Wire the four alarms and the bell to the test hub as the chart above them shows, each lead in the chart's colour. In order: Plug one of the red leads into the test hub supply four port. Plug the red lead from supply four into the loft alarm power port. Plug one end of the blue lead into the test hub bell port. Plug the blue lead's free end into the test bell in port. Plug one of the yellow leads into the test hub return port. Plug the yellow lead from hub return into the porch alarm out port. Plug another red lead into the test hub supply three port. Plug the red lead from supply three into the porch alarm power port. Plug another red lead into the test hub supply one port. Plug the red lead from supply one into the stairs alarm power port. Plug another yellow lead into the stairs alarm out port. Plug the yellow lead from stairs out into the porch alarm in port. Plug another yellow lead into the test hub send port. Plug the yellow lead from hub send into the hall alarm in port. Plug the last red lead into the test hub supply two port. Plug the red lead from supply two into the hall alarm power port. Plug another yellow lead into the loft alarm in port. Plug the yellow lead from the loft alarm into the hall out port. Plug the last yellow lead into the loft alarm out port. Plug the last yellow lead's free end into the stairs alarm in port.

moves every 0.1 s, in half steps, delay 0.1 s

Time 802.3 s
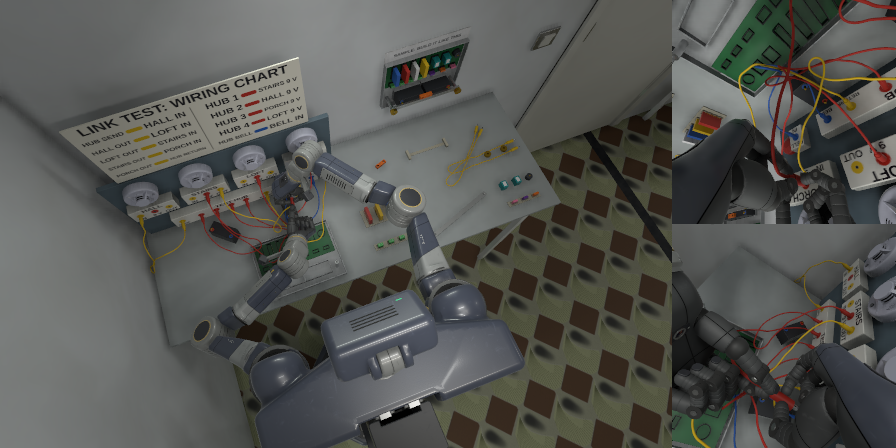C570 R456811382518598499404517479003t518533607i519556608m506545563r490543556l478542551e541763357 L458809375482499598475403494000t515462625i516445626m506455564r490457556l478458551e409798274

Rt500493500i499510499m500499503r500499502l500499501
Rt499492501i499509500m500500506r500498506l501498505
Rt499495500m500500506r500499504l500499503
Rt499501499m500500506r500498504l501498505
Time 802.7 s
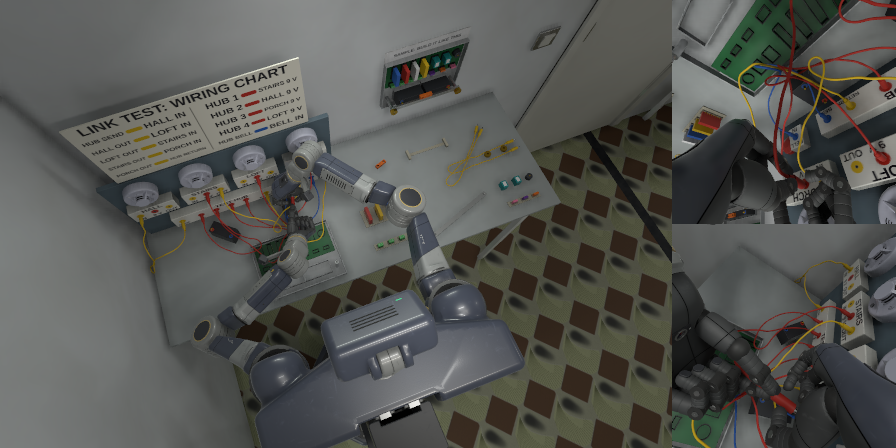C570 R456811382518598499404517479015t518525607i518566607m506544567r490541559l478541554e541763357 L458809375482498598475403494000t515462625i516445626m506455564r490457556l478458551e409798274

Rm500499505r500499505l501499504
R502496501m500499504
R502492505r500501503
R500482511r500500502l500500501
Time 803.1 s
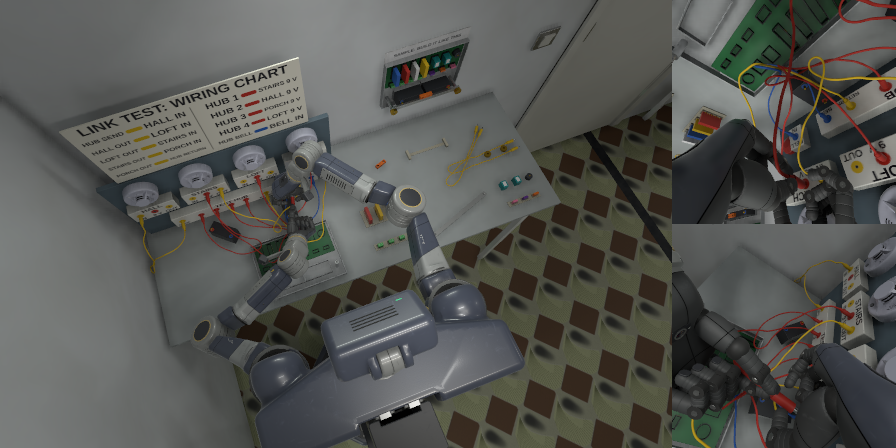C570 R456811382518598499404517479013t517527606i518567608m506543573r490540565l479539558e540762357 L458809375482499598475403494000t515462625i516445626m506455564r490457556l478458551e409798274

R499468519m500500501r500500501
R505464519 L493500495501500503500
R518470513502498501500l500500501 L478500490500500506500
R534488500 L456500481497498514500e483492476
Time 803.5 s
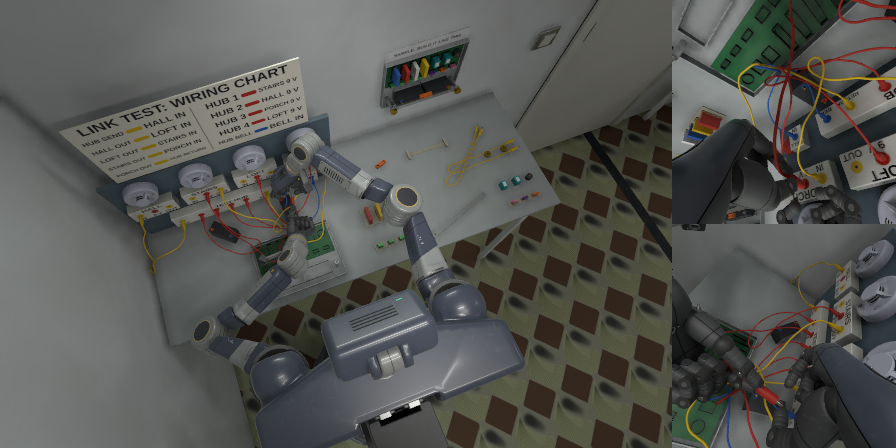C570 R456805386518598499404517479013t517527606i518567608m506543574r490540566l479539559e538759356 L457809374482498598476403494000t515462625i516445626m506455564r490457556l478458551e409798273

R550512481504496501500e563512520 L429500473494494521500
R542528463504494501500 L412502466492492527500
R513532449502496501500 L405502463491494529500
R477530442502496501500 L401504462491494529500
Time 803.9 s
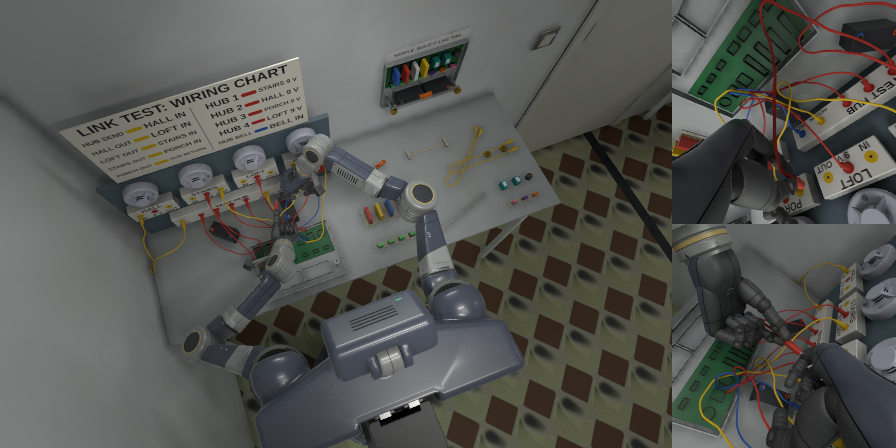C570 R464807383517599502404517476013t517527606i518567608m506543574r490540566l478539560e549761359 L443810369479499598490401497000t515462625i516445626m506455564r490457556l478458551e403794265

R447526437 L397504462493492529500
R433524436503498499500 L397504462493492529500
R434522438502496501500e444504485 L398504463491492529500
R448516450e454500487 L400502464490492531500
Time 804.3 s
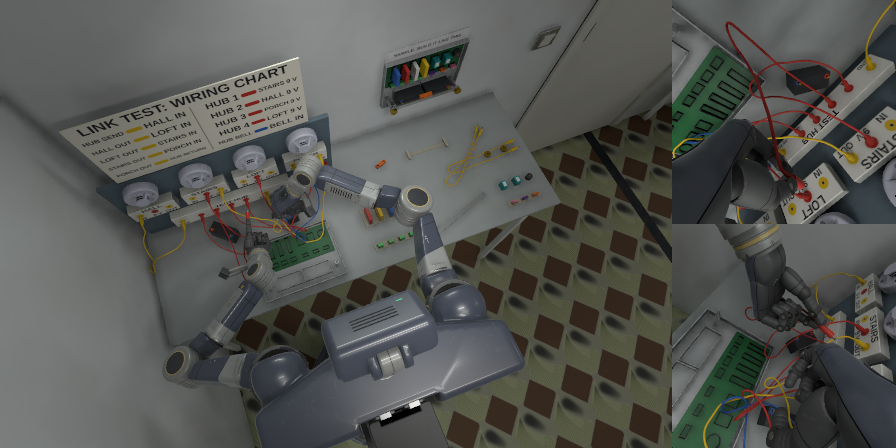C570 R455813370517598504405517475013t517527606i518567608m506543574r490540566l478539560e544765358 L420811361474500597513401503000t515462625i516445626m506455564r490457556l478458551e397786251

R468510466 L403502463490492531500
R486504482502500501500 L403504463491492529500e495476451
R497500492 L402502465493494529500e498478454
L401502462493494529500e500478461
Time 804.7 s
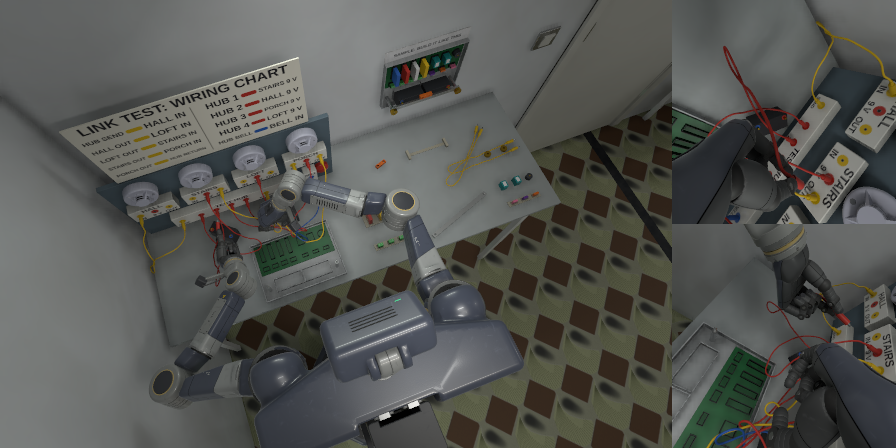C570 R446816362517598505405517473013t517527606i518567608m506543574r490540566l478539560e537765355 L394812352468500595537408512000t515462625i516445626m506455563r490457556l478458551e395778237

L401504462490492531500e500482466
L400504464490492531500
L402504465493492529500
L410504472494494526500
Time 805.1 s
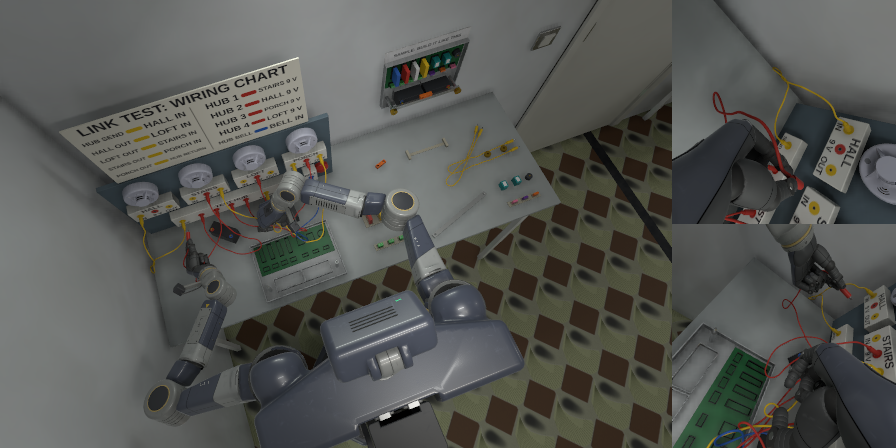C570 R445816362517598505405517473013t517527606i518567608m506543574r490540566l478539560e537765355 L374813345464498593554418519000t515462625i516445626m506455563r490457556l478458551e395775232

L423504490494496521500
L440506516494496515500
L462508543
L475508559
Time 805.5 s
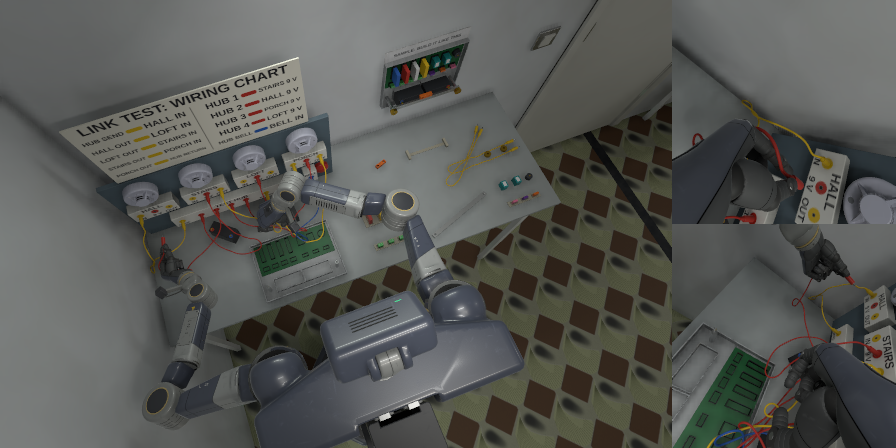C570 R446816362517598505405517473013t517527606i518567608m506543574r490540566l478539560e537765355 L355815345461496592566429525000t515462625i516445626m506455563r490457556l478458551e394775235

L478506562
L484504552
L492502533
R503498497 L496500516
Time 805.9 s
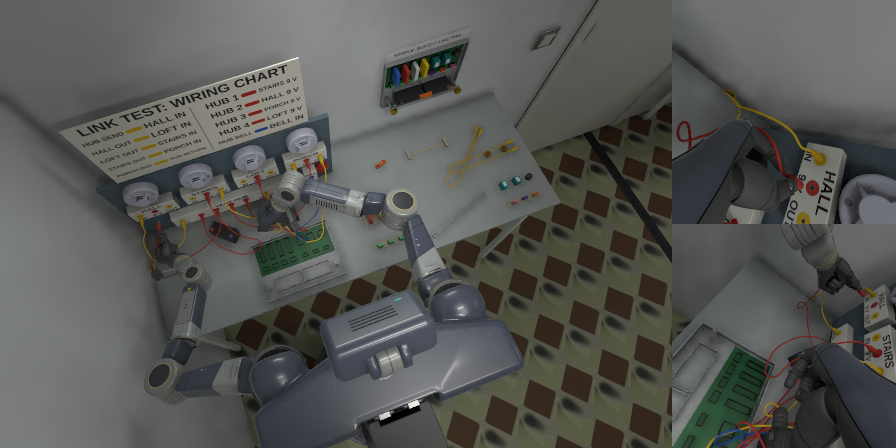C570 R446816362517598505405517473013t517527606i518567608m506543574r490540566l478539560e537765355 L350817357461496592566429525000t515462625i516445626m506455563r490457556l478458551e393775245

L500498504
hold
hold
hold
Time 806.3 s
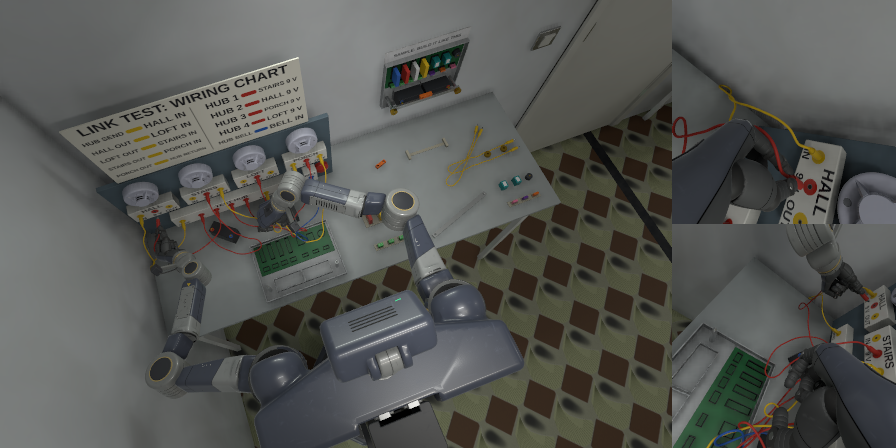C570 R446816362517598505405517473013t517527606i518567608m506543574r490540566l478539560e537765355 L349817359461496592566429525000t515462625i516445626m506455563r490457556l478458551e393775248

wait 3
L501498503503496503500
L499500508505492504500e508526518
L499502515507488503500
L500502517507486503500
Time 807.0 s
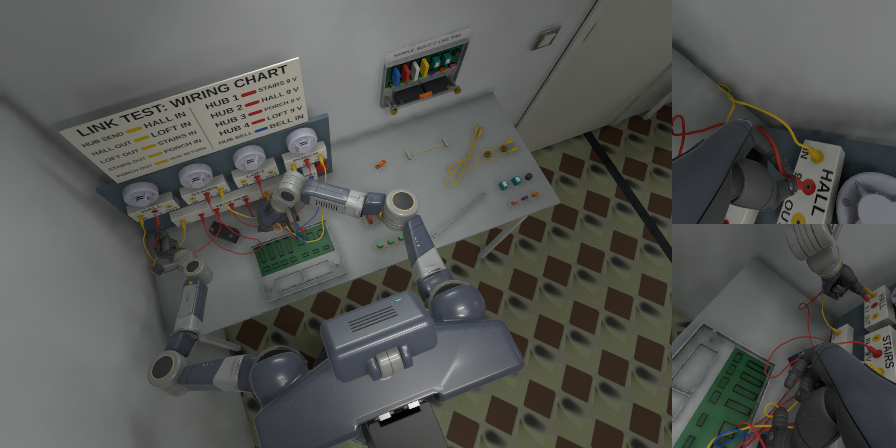C570 R446816362517598505405517473013t517527606i518567608m506543574r490540566l478539560e537765355 L348817360457494590566430526000t515462625i516445626m506455563r490457556l478458551e394780251

L498500516506490502500
L498498512504494501500
L498498510
L499498508
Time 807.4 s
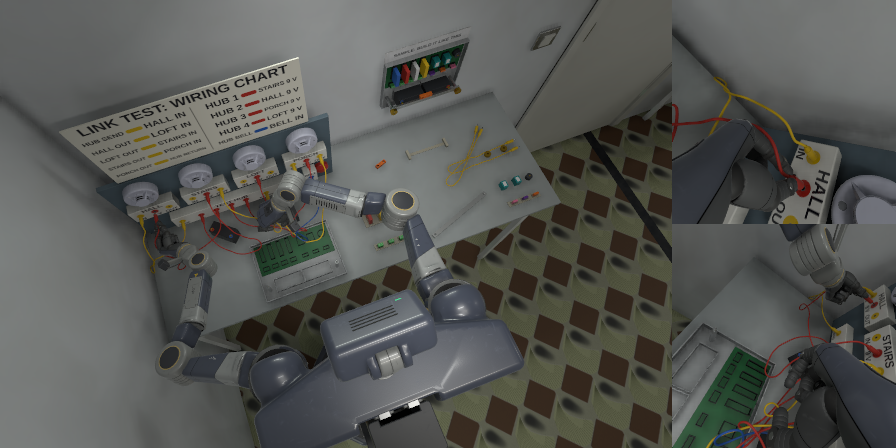C570 R446816362517598505405517473013t517527606i518567608m506543574r490540566l478539560e537765355 L347818364452490587565429528000t515462625i516445626m506455563r490457556l478458551e395782256

L500498506
L502496505
hold
L503498503
